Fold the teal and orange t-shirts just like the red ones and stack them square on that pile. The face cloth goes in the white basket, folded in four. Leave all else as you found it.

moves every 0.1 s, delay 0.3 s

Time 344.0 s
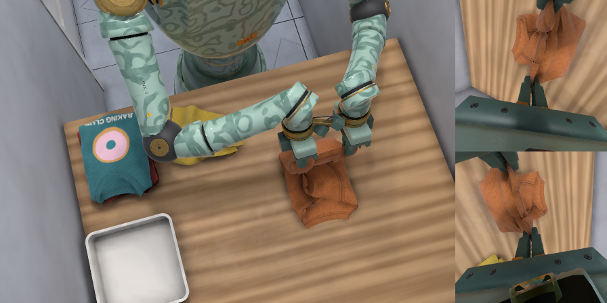C576 R546788316516592465522462410005e468754320 L575790323510593464476537590005e589770405

hold
R501502496 L501502497
R502504491 L502504492
R504509486501500500500 L504508486500501500500
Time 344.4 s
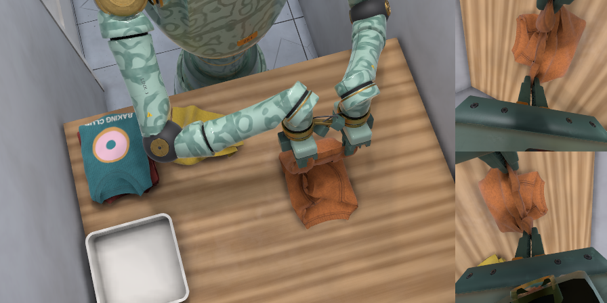C576 R546788316516592465522462410005e468754320 L575790323510593464476537590005e589770405

R506512481501500500500 L505511482501501501500
R506515479502500500500 L505514481
R505516480 L505514482501500501500
R505517481502500500500 L505516483501500500500
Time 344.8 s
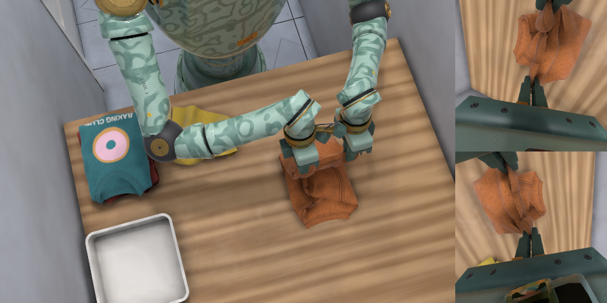C576 R547791311515593466522464410005e468755321 L576793319510593465477536590005e588769403

R505518482502500500500 L505517484502500501500
R504520483503500500500 L504520485502500501500
R504522485503500500500 L504520485503500501500
R503523486503499501500 L504521487503500501500
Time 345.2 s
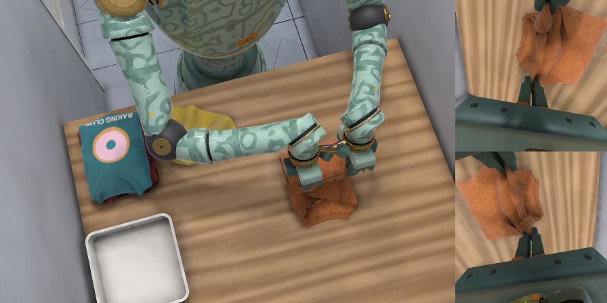C576 R550798303515594469522467408005e469756322 L578799311509594468477534591005e586766398

R503523487503499501500 L503521488503500501500
R503523489504500501500 L503523490504500501500
R502524490505500501500 L503522491505500501500
R501521492504500501500 L502519493504500501500
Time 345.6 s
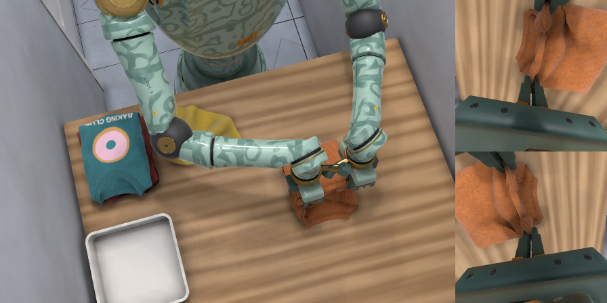C576 R551806297514595474523471407005e472757323 L579807305507596472476529593005e583762393

R501515495503500500500 L501514495503500500500
R501508498 L500508498
hold
hold
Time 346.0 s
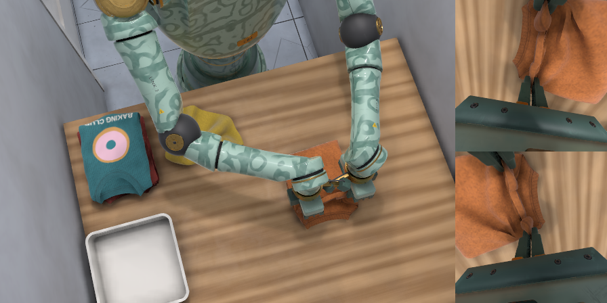C576 R552816293512597480524478405005e476757325 L580816301505598479475522594005e578757386

hold
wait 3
R500501499500500501516 L501500497500500501516
R501502497500500500531 L502501494500500500530
R501501495499500500500 L502501492499500500500
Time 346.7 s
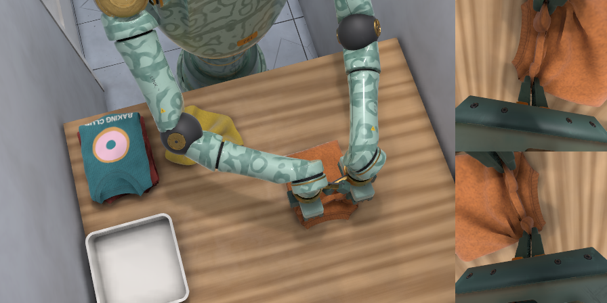C576 R552818292513597481524478405005e477757325 L580818301506598479475521595005e576755384

R501500493498500500514 L502500492498500499515
R502499492497500500500 L502499492497500499500
R502499492497500499500 L502499493497500499500
R502499495 L501499495
